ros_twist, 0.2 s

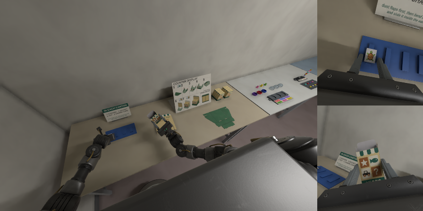R 542 -160 984, 89 38 25, 23 -84 48, 60. L 602 218 824, 55 1 -84, 2 -100 0, 42. Base. Camera 123 -27 1634, 62 -22 -75, -34 -94 0

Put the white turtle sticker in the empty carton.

right_twist: {linear: {x: 0.000, y: 0.000, z: 0.000}, angular: {x: 0.00, y: 0.00, z: 0.00}}
right_gripper: {position: 0.058}
left_twist: {linear: {x: 0.002, y: 0.000, z: -0.001}, angular: {x: 0.00, y: 0.00, z: 0.00}}
left_gripper: {position: 0.031}
cmd_vel: {linear: {x: 0.000, y: 0.000}, angular: {z: 0.00}}
